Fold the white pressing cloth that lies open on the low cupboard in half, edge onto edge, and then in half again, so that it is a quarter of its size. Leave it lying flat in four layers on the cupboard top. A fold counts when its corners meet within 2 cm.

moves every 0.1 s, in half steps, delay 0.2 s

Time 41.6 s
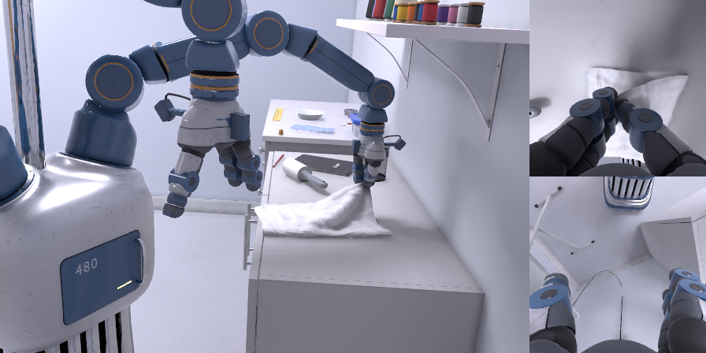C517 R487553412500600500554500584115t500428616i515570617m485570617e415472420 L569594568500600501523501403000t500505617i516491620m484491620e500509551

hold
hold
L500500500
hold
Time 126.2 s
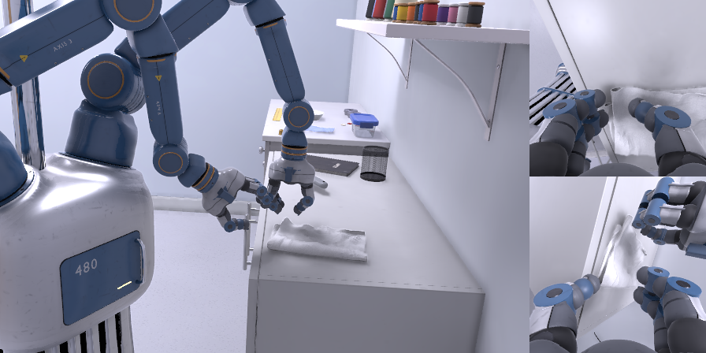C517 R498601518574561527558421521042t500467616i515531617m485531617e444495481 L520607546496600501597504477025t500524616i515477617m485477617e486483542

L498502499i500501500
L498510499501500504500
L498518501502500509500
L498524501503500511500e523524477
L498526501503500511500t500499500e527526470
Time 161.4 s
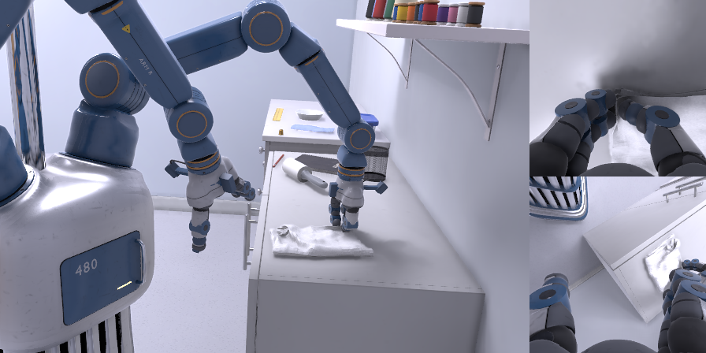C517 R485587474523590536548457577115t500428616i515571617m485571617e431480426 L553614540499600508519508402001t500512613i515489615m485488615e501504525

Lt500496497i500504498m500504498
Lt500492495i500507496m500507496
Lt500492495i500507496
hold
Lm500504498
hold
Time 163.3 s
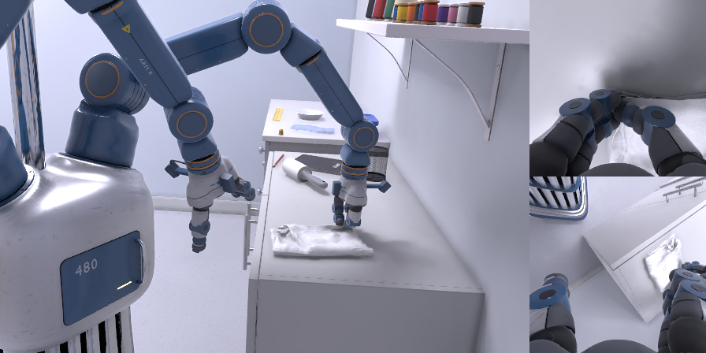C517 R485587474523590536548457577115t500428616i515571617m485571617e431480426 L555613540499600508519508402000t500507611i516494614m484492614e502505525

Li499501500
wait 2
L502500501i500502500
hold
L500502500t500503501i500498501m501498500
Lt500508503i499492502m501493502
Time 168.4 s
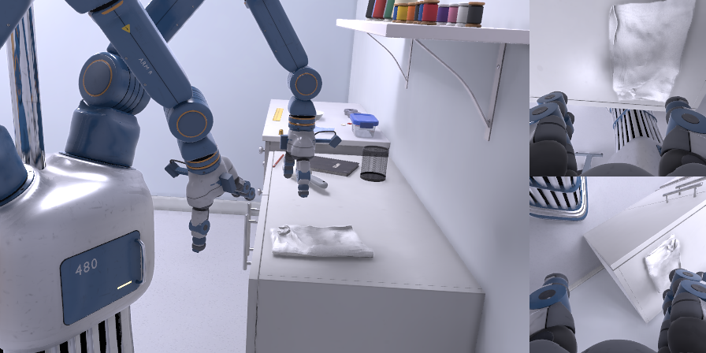C517 R485587474523590536548457577115t500428616i515571617m485571617e431480426 L520587538501600500509499400115t500571616i515430618m485430617e472470536

L462494502
L481496501
hold
L500500500
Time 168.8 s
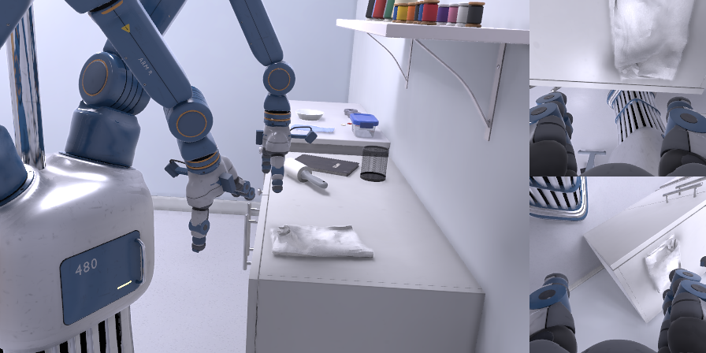C517 R485587474523590536548457577115t500428616i515571617m485571617e431480426 L509586538501600500507500400115t500572616i515430618m485429617e467467538

hold
Lt500498500i500503500m500503500
L502506501500490500500t500491500i500508500m500509500
L504512501500478500500t500488500i500511500m500512500
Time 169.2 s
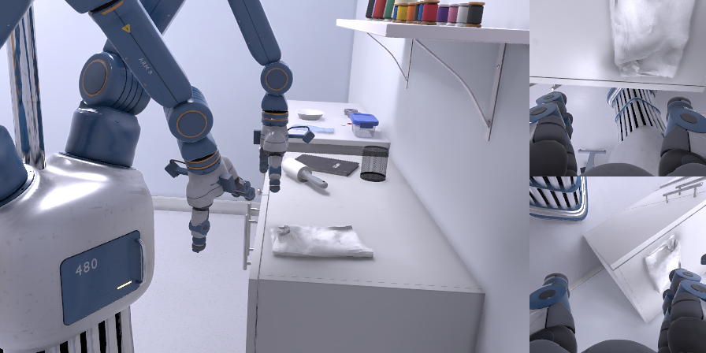C517 R485587474523590536548457577115t500428616i515571617m485571617e431480426 L509586538500600500507500400115t500572616i515430618m485429617e467467538

L506516500500470500500t500488500i500510500m500511500
L508518500500468500500t500489499i500510499m500511499
L508518500500466500500t500489500i500510500m500511500
L506518500500464500500t500489500i500510500m500511500
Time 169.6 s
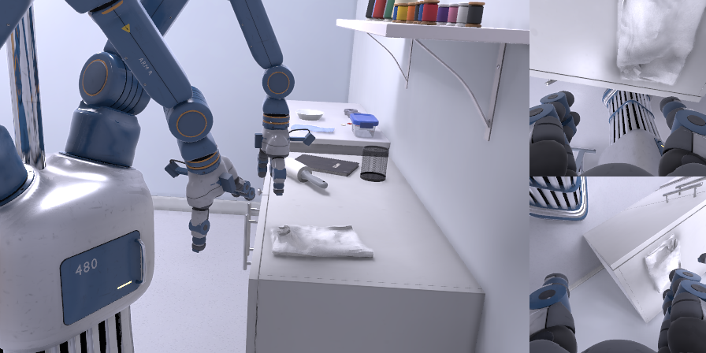C517 R485587474523590536548457577115t500428616i515571617m485571617e431480426 L510589538500600500524500403096t500560616i515441618m485442618e470469535

L506518500500464500500t500489500i500511500m500511500
L508520500500466500500t500499500i500500499m500501500
L508520500500466500500t500496500i500503500m500504500
L508518500500464500500t500497500i500503500m500504500
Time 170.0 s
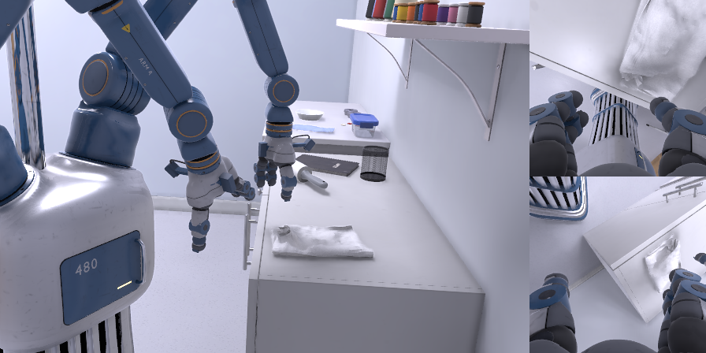C517 R485587474523590536548457577115t500428616i515571617m485571617e431480426 L512593538500600500550500413072t500548616i515452618m485453617e475472531

L506518500500464500500i500505500m500504500
L506520500500464500500i500505500
L508518500500464500500t500497500i500502500m500502500
L508518500500466500500t500493499i500504499m500506499
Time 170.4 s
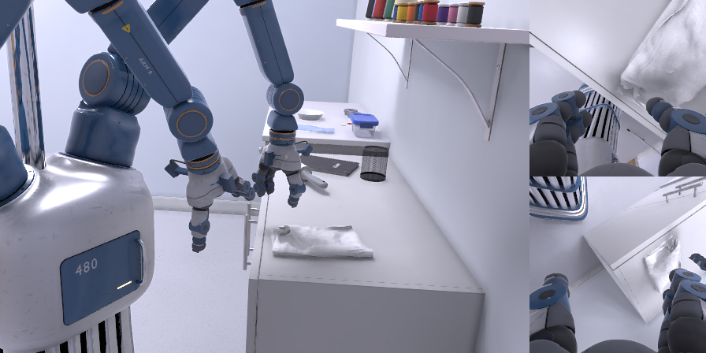C517 R485587474523590536548457577115t500428616i515571617m485571617e431480426 L514598538500600500571500430067t500545616i515455618m485456618e480475528

L506520500499466502500t500499500i500501500m500501500
L506520500500466500500t500501500i500501500
L508518500502466501500m500498500
L506516500500468500500
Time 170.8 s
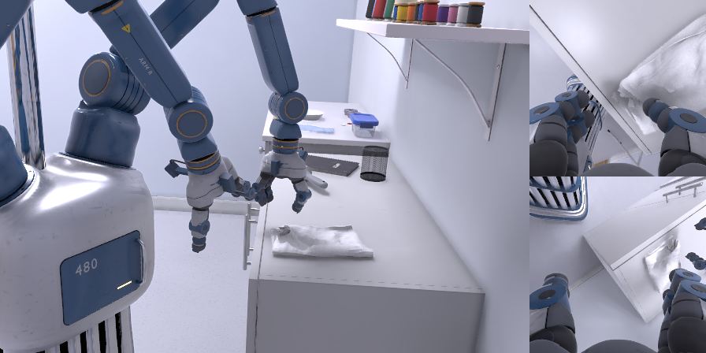C517 R485587474523590536548457577115t500428616i515571617m485571617e431480426 L515602538499600500588501452061t500542616i515457617m485459617e484479526

L504512499500476500500
L504508501500482500500e508508502
L502504501500490500500
hold
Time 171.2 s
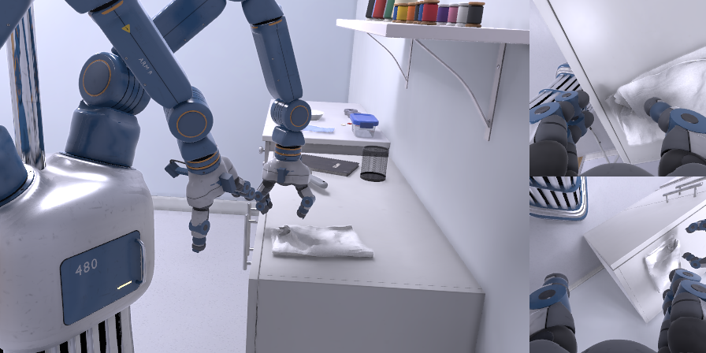C517 R485587474523590536548457577115t500428616i515571617m485571617e431480426 L517605538498600500596502472063t500544616i515457617m485458617e486482524

hold
L498512499t500501500i500499500m500499500
L498524501
L499528502499500498500
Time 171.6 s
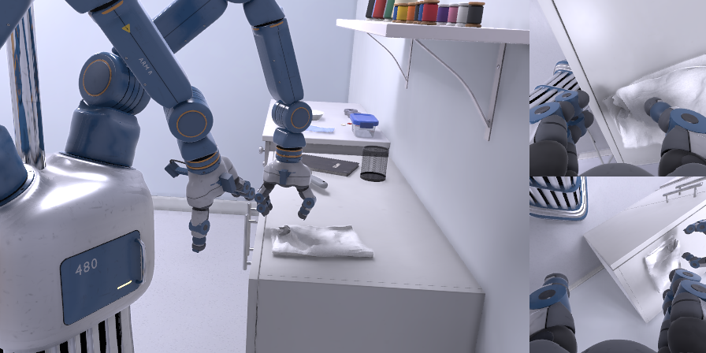C517 R485587474523590536548457577115t500428616i515571617m485571617e431480426 L517606538499600500597501475064t500544616i515457617m485458617e487483524

L500528500t500501500
L498524499499500498500
L500518500499500496500t500499500
L500512500t500497500i500502500m500502500
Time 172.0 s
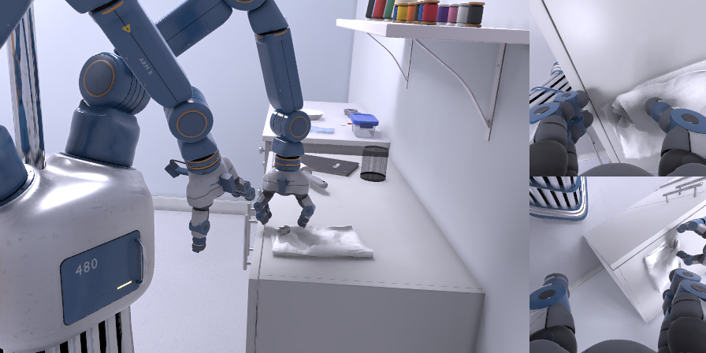C517 R485587475523590536548457577115t500428616i515571617m485571617e431480426 L517613538500600500597500474065t500545616i515457617m485457617e491487527

L500508500t500498500
L504502499
L504500499499502502500t500495500i500504500m500504500
L504502499501502502500t500496500i500504500m500504500
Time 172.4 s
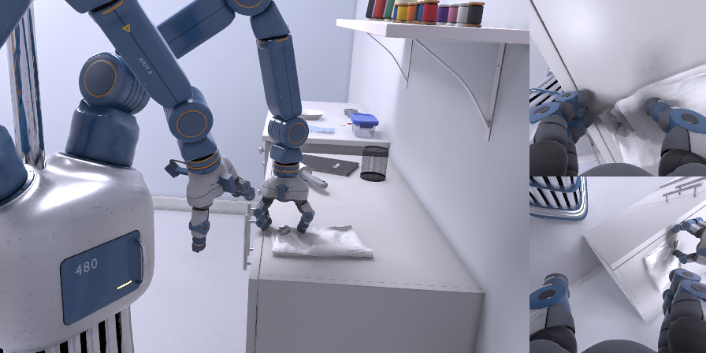C517 R485587474523590536548457577115t500428616i515571617m485571617e431480426 L517615538502600499597498474063t500543616i515458617m485458617e492488528

L504500499503502505500i500503500m500502500
L502500501502502507500m500502500
L502500501502502507500t500498500i500502500
L502500501502502507500t500495499i500505499m500505499
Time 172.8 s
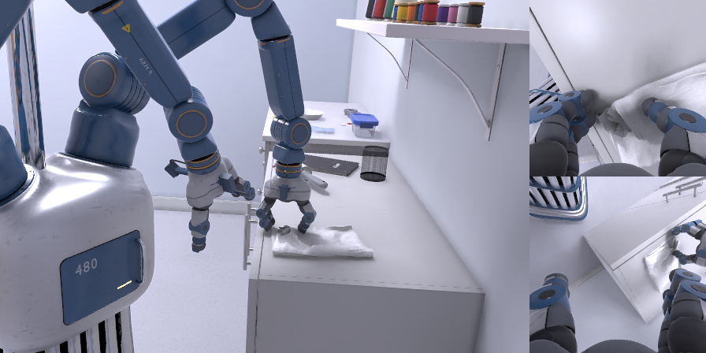C517 R485587474523590536548457577115t500428616i515571617m485571617e431480426 L518615538499600500596501473056t500540616i515461617m485461617e492489525

L504500499502502509500t500491498i500507499m500507499
Lt500490498i500508499m500508499
L500500500501500504500t500491498i500507499m500507499
Lt500493499i500506499m500507499
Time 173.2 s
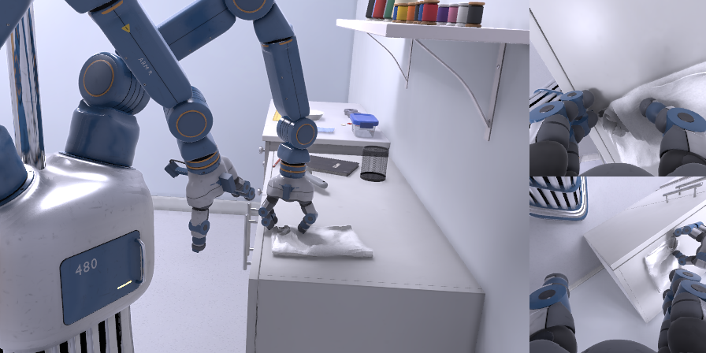C517 R485587474523590536548457577115t500428616i515571617m485571617e431480426 L519614537495600501596505472047t500535615i515465617m485465617e493490522

L500500500
Lt500499501i500502500m500502500
hold
Lt500502501
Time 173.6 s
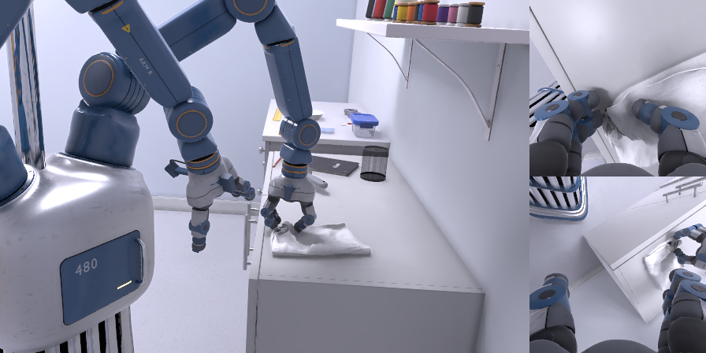C517 R485587474523590536548457577115t500428616i515571617m485571617e431480426 L519614537493600502596507472033t500527614i515471616m485472616e493490522

Lt500502501i500500501m500500501
Lm500499501
Lt500503501i500499501
L498498501t500504501i500497500m500497500
L496496501t500505501i500496500m500496500
L496496499i500497500m500497500
L496492501500498500500t500504501
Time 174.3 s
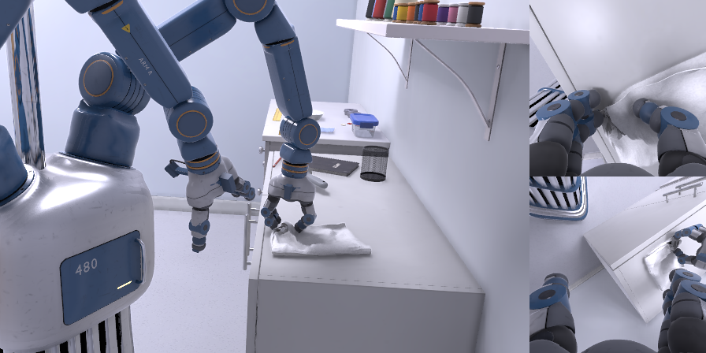C517 R485587474523590536548457577115t500428616i515571617m485571617e431480426 L519614537493600502596507472038t500531615i515470617m485470617e493490522

L496486501t500504500i500497500m500497500
L496480501499498498500t500508500i500492500m500492500
L496476501499500496500
L495474503499500496500
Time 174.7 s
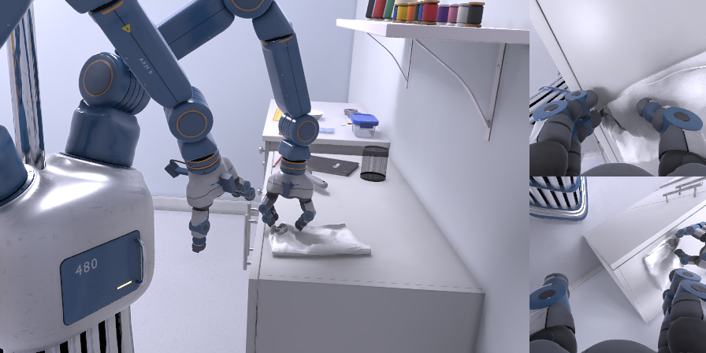C517 R485587474523590536548457577115t500428616i515571617m485571617e431480426 L518611538494600501596506473047t500536616i515466617m485466617e491487522

L498474501499498496500
L498480501499498496500
L498486501499500498500
L498492499
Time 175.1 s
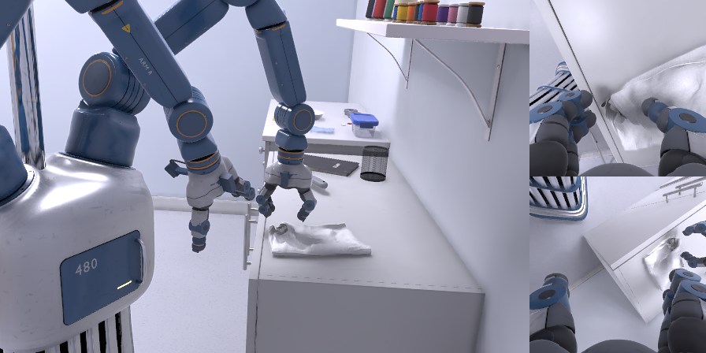C517 R485587474523590536548457577115t500428616i515571617m485571617e431480426 L517606538498600501596502474057t500541616i515461617m485461617e487482523

L498496499
hold
hold
L513474504501506498500t500503500i500497500m500497500
L529450506499514496500t500509500i500491500m500491500
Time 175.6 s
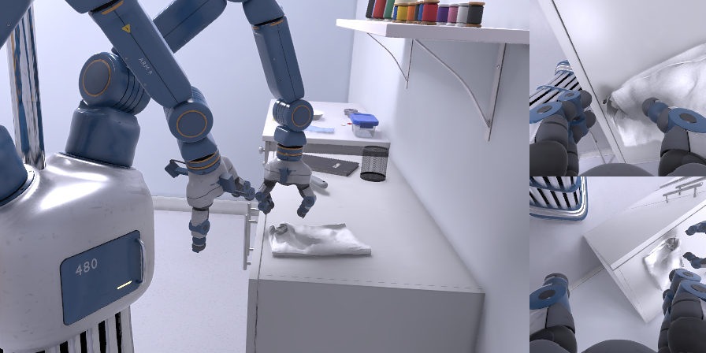C517 R485587474523590536548457577115t500428616i515571617m485571617e431480426 L517605538498600500596502473058t500541616i515460617m485460617e486481524

L540442507499522498500t500514500i500486500m500486500
L547444509499526498500t500502500i500498500m500498500
L558456508501530498500t500503500i500497500m500497500
L562468507500534500500t500506500i500494500m500494500
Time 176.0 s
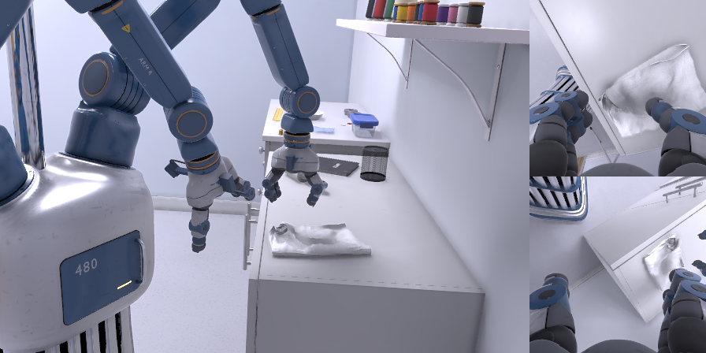C517 R485587474523590536548457577115t500428616i515571617m485571617e431480426 L524595539500600500592500462075t500549616i515452617m485452617e482477524

L563476505500534500500t500513500i500487500m500487500
L559480504500532500500t500515500i500485500m500483500
L546486505500526500500t500517500i500482500m500482500
L534490503501520498500t500511500
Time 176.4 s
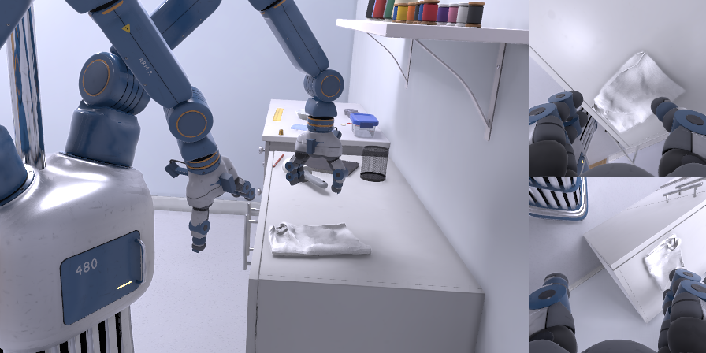C517 R485587474523590536548457577115t500428616i515571617m485571617e431480426 L538588541500600500580500440089t500556616i515445618m485445618e485480526

L518494501t500506500i500492499
L504498501500502500500t500503499
hold
Lt500502499
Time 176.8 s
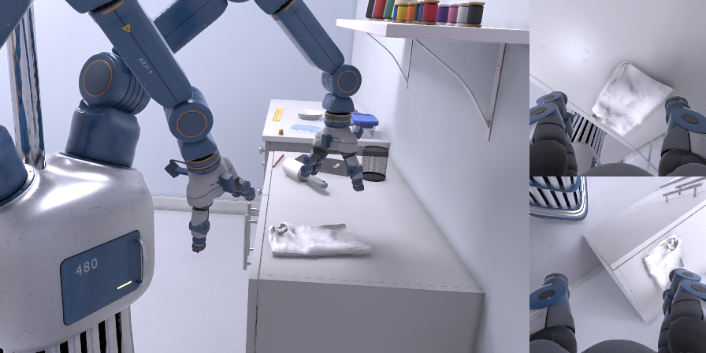C517 R485587474523590536548457577115t500428616i515571617m485571617e431480426 L544586541501600500572500430115t500570616i515430618m485429617e486482526

L498500499t500499500i500503500m500503500
L495504496499492498500t500492500i500509500m500509500
L491508495499484498500t500488500i500512500m500511500
L487512494499478498500t500489499i500511499m500510499
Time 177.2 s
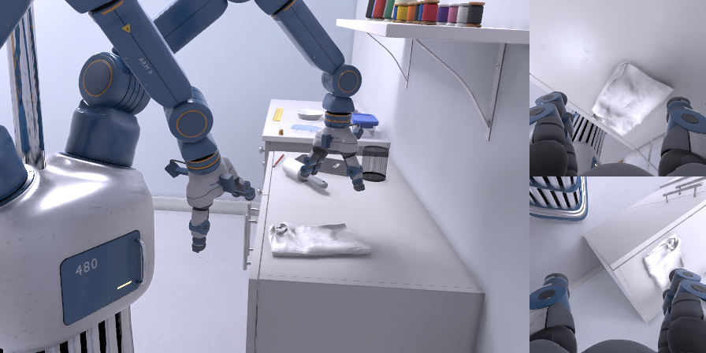C517 R485587474523590536548457577115t500428616i515571617m485571617e431480426 L544586541501600500574499432113t500569616i515433618m485433618e486481526

L486516492499476498500t500490499i500511499m500510499
L486516492499474498500t500490500i500505500m500510500
L485516494499474498500t500493501i500505501m500505501
L483516493499474498500t500498500i500503500m500501500e497498497
